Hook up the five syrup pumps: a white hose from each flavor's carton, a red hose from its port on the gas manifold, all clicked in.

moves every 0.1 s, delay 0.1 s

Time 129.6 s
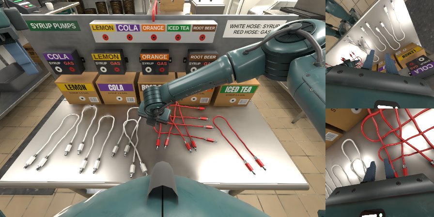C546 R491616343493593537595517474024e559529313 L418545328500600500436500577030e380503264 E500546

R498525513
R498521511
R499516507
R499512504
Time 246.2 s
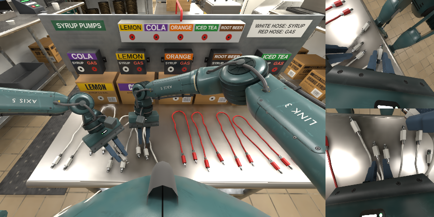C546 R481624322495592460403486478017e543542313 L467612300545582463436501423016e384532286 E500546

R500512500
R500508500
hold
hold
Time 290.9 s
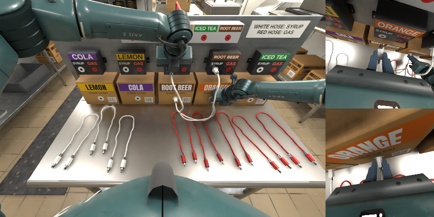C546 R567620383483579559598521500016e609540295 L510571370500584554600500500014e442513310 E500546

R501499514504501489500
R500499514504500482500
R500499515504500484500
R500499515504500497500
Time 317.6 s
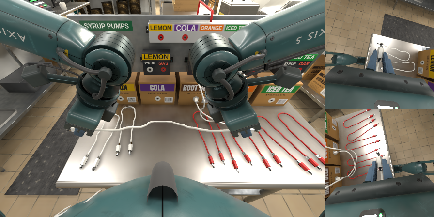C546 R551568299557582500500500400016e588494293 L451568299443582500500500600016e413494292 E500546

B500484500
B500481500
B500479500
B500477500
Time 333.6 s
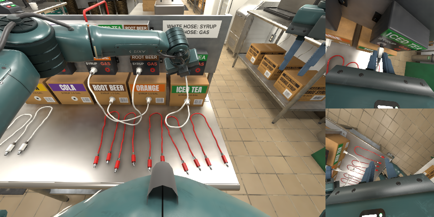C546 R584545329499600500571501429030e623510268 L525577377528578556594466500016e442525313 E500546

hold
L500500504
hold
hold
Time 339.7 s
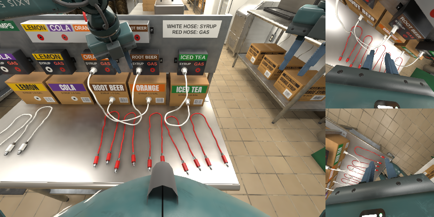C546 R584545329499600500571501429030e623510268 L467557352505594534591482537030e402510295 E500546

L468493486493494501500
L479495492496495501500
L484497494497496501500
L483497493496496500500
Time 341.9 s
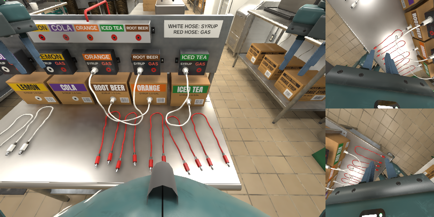C546 R584545329499600500571501429030e622510268 L418545329500600500571500571030e377515270 E500546

B500514500
B500516500
B500518500
B500520500
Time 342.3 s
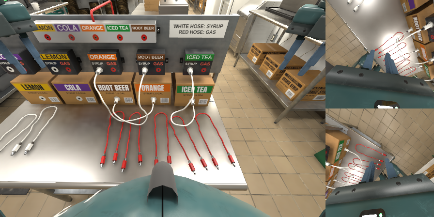C546 R584545329499600500571501429030e622510268 L418545329500600500571500571030e377515270 E500546

B500522500
B500523500
B500525500
B500527500
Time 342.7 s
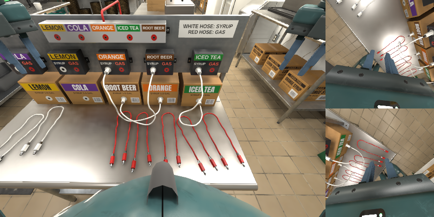C546 R584545329499600500571501429030e621510268 L418545329500600500571500571030e376515270 E500546

B500529500
B500531500
B500532500
B501533500
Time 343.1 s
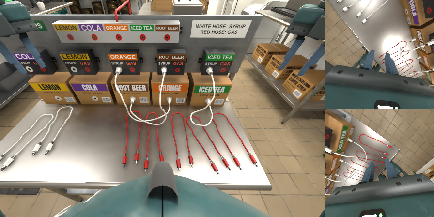C546 R584545329499600500571501429030e621510268 L418545329500600500571500571030e376515270 E500546

B501534500
B500536500
B500537500
B500538500
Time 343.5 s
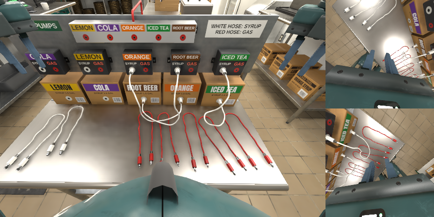C546 R584545329499600500571501429030e621510268 L418545329500600500571500571030e376515270 E500546

B500538500
B500538500
B500539500
B500540500
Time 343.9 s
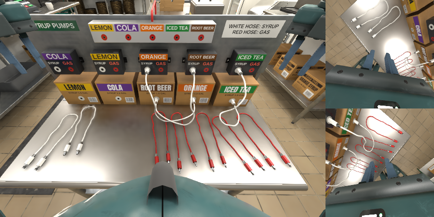C546 R584545329499600500571501429030e621510268 L418545329500600500571500571030e376515270 E500546

B500541500
B500540500
B500539500
B500539500
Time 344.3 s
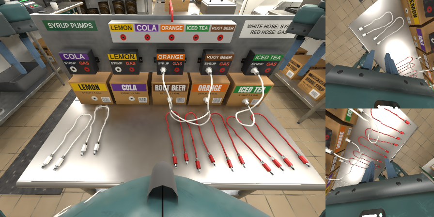C546 R584545329500600500571501429030e623510268 L418545329500600500571500571030e378515270 E500546

B501539500
B501540499
R500500500 B500539499
B500538500
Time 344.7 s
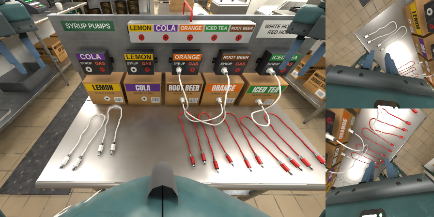C546 R584545329499600500571501429030e621510268 L418545329500600500571500571030e376515270 E500546

B500537501
B500536500
B500535500
B500533500
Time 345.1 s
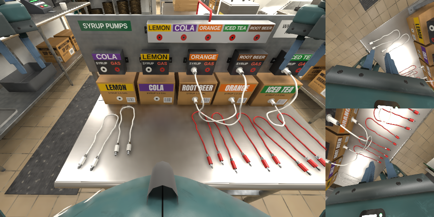C546 R584545329500600500571501429030e621510268 L418545329501600500571499571030e376515270 E500546

B500532500
B500531500
B500530500
B500528500
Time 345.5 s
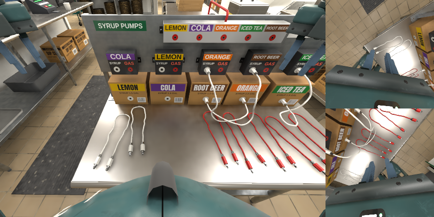C546 R584545329500600500571501429030e621510268 L418545329500600500571500571030e376515270 E500546

B500526500
B500524500
B500523500
B500521500
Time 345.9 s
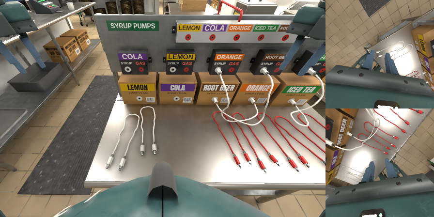C546 R584545329499600500571501429030e622510268 L418545329500600500571500571030e377515270 E500546

B500519500
B501517500
B501514500
B500512500
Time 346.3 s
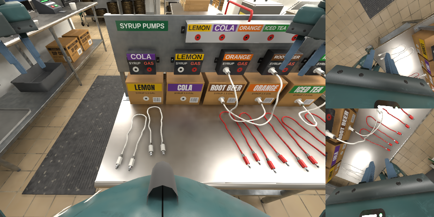C546 R584545329499600500571501429030e623510268 L418545329500600500571500571030e378515270 E500546

B499510500
B500508500
B500505500
B500503500
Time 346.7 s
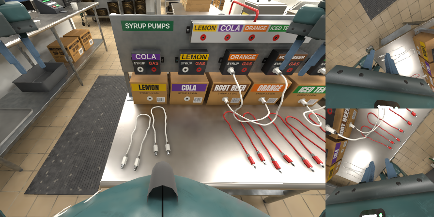C546 R584545329500600500571501429030e623510268 L418545329501600500571499571030e378515270 E500546

hold
hold
hold
R497504500501504499500
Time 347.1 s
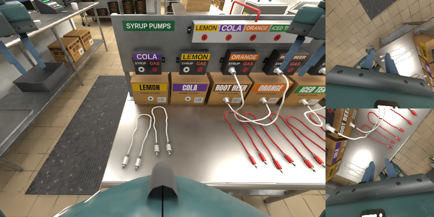C546 R584545329499600500571501429030e623510268 L418545329500600500571500571030e378515270 E500546

R492508500502508498500
R485516501503516497500
R479524502503523495500
R472530502504530492500
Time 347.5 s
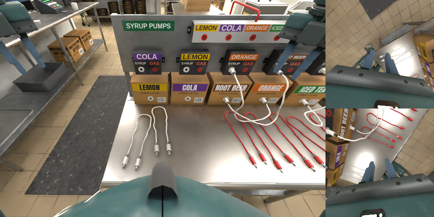C546 R580549329502600503561501421030e622510269 L418545329500600500571500571030e378515270 E500546

R468533501504534491500e479487523
R469532500503533492500e475486526
R472527500502529492500
R479520499501522494500
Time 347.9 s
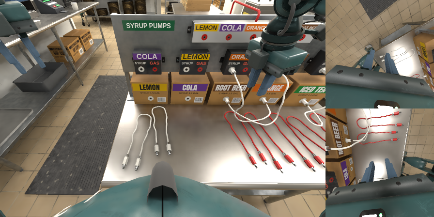C546 R566564330518598502513500401030e611504281 L418545329500600500571500571030e378515270 E500546

R485513499501515497500
R489510499501510498500
R490509499500509498500
R484514499499515496500
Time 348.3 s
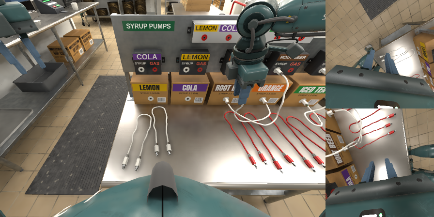C546 R559570329524597498491501400030e605503287 L418545329500600500571500571030e378515270 E500546

R475520498499522494500
R469524497498525493500e462501527
R468525496498526494500e460504526
R474520496498521495500
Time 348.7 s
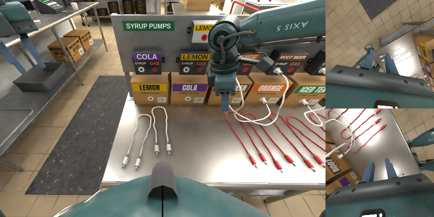C546 R548579328530594487459500409030e589504298 L418545329500600500571500571030e378515270 E500546

R481514497498515497500
R487509498499511498500
R490507498499509498500
R484512497498512498500
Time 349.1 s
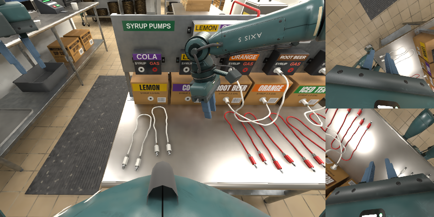C546 R540585327531592477440500420030e582507303 L418545329500600500571500571030e378515270 E500546

R475518496497518497500
R464524493495526495500
R455529491493531495500
R451531490492534496500
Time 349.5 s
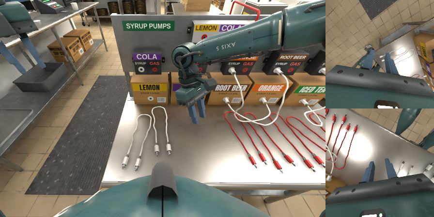C546 R527594325526589462418500443030e569516310 L418545329500600500571500571030e378515270 E500546

R451532490492533497500
R460532491494526498500
R474531494496518499500e484524504
R487525497498510500500
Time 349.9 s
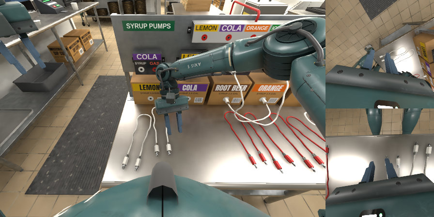C546 R509608321510582444401500483030e558529313 L418545329500600500571500571030e378515270 E500546

R495517499
R500509500
hold
R500500501500500500500
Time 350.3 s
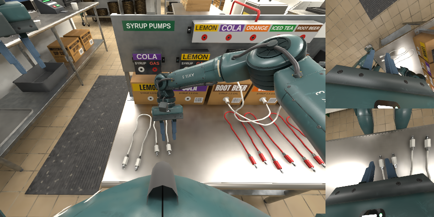C546 R507614320506582443401500489030e557533314 L418545329500600500571500571030e378515270 E500546

hold
hold
R500504499
R500510499
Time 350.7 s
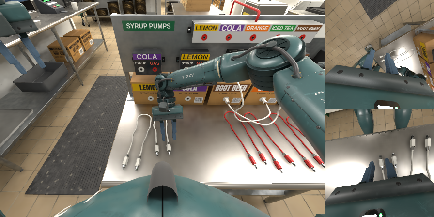C546 R507614320506582443401500489030e556533314 L418545329500600500571500571030e378515270 E500546

R500519499500501500500
R500525498e500520501
R500525498e501524500
R500521499
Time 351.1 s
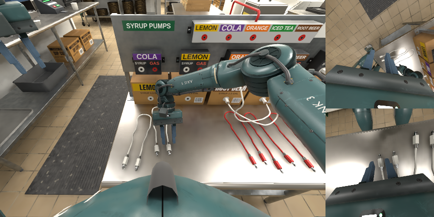C546 R507623320506582443401500490030e556541314 L418545329500600500571500571030e378514270 E500546

R501516499
R500512499500500500500
R500506499
hold
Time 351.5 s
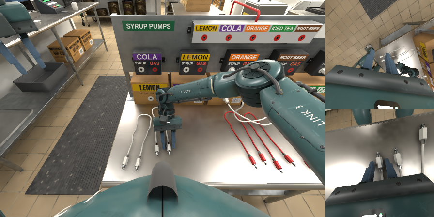C546 R507629319506581442401500490030e555545314 L418545329500600500571500571030e378515270 E500546

hold
R500502500500501500470 L503504501501497501500
R500500500 L508509500501493502500
L516516500502486503500
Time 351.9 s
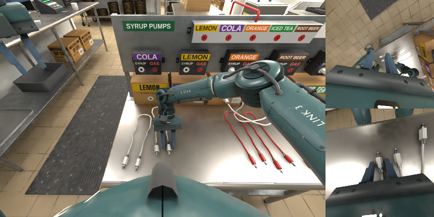C546 R507629319505581442400499491025e556545314 L419546329499600501569500573030e378515271 E500546

R501500500 L524523501504479505500
L532530500505472507500
R500499500 L536535499504468508500
R500493500 L535534499503470508500e523491527
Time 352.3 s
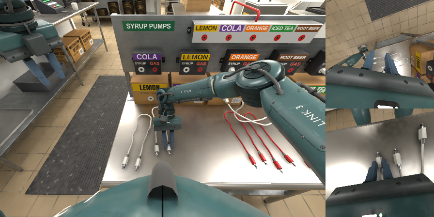C546 R507629319505581442400500491016e556545314 L430557329489599504540500592030e383514278 E500546

R502486500500499500500 L530528498502475507500e524491525
R509482501500498500500 L522519498502481505500
R518482502500497500500 L515513498501487503500
R533488504500494500500 L511510499500491502500
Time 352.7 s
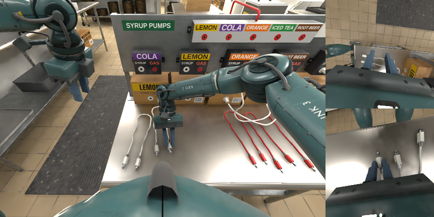C546 R509623319506582443401500489016e560539314 L442568328478598502507500600030e392510287 E500546

R544496505499491500500 L511510499500491502500
R550500505499491500500 L518515498500486504500
R551500505500491499500e533500495 L526520496499481506500
R552500506500490499500 L531524495499478507500
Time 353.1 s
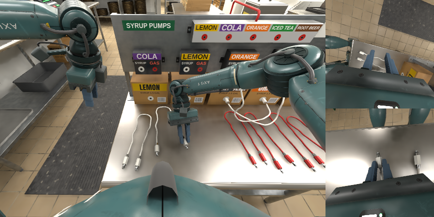C546 R526621321512581443402499478016e570536313 L447573328474597498492500600030e397510291 E500546

R552501506500490500500 L533526494499477507500
R549500505500491500500e530501491 L526521494498481505500
R545499505500492500500e529503490 L519514495498486503500
R532500504500494500500 L513509497499491502500
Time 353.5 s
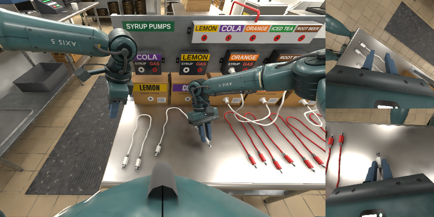C546 R548621324520582446406500465016e584537310 L460583325467593486461500592030e412513302 E500546

R519500502500496500500 L511507498500492502500
R509500501 L516512496498489502500
L525518494497483503500
L535525491496477505500
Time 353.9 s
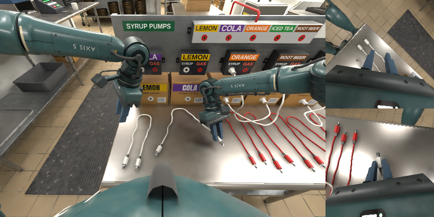C546 R558621325524582447409500459016e590537307 L468589323466591477444500583030e422517308 E500546

L543530489494472506500
L548532487493470506500e544529513
L547532486493471505500e539527508
R500500499 L537532489494477503500e529528505
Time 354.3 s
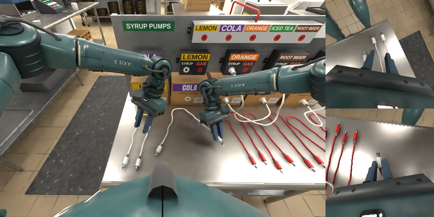C546 R558621325524582447409500459016e589537307 L487601318472585455415500553030e440528313 E500546

L525531493496484501500
L513525496498492500500
L504517499500497500500
L501509500
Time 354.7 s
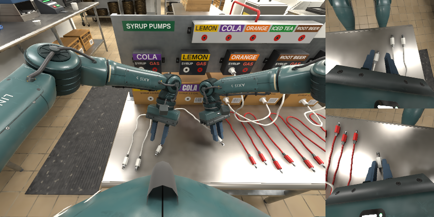C546 R558621325524582447409500459016e589537307 L496614315480581446406500535030e446538314 E500546

hold
hold
hold
L500504502500501500500
L500509503499503500500
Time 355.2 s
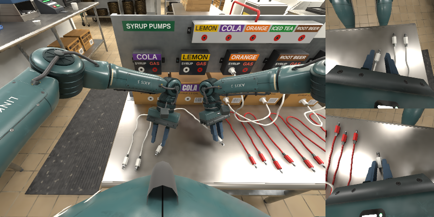C546 R558621325524582447409500459016e589537307 L496615315480582446406500534030e446538314 E500546

L501517504499504501500
L502523505500505501500
L502524504500504500500
L501521502500503500500
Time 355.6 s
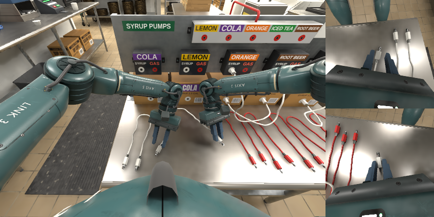C546 R558621325524582447409500459016e589537307 L497623317476581447408500540030e452545313 E500546

L500516501
L500511500
L500506500
hold
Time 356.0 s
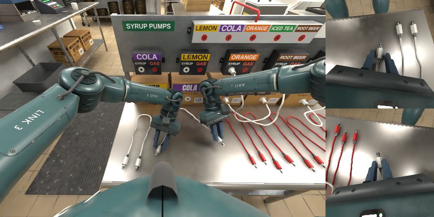C546 R558621325524582447409500459016e589537307 L497630317475581447409500542030e454549313 E500546

hold
L500500500500500500470
hold
hold
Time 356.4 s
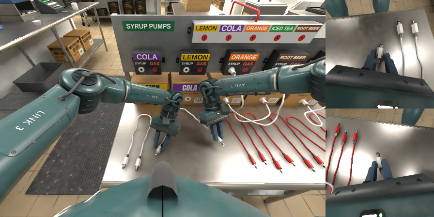C546 R558621325524582447409500459016e589537307 L497630317475581447409500542019e454549313 E500546

hold
hold
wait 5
R501499499500499500500 L497497499
R502496495500498500500 L492492497500501500500
